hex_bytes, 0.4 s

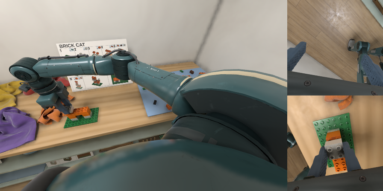R -363 372 271, 0 100 1, -22 -1 97, 31. L -550 239 -185, 0 100 0, 72 0 69, 110. Base. Head -44 46. Camera 464, 0 72 69, 100 0 0

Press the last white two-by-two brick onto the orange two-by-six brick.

81880283F800800800FE7800800800800800800000800800800800800
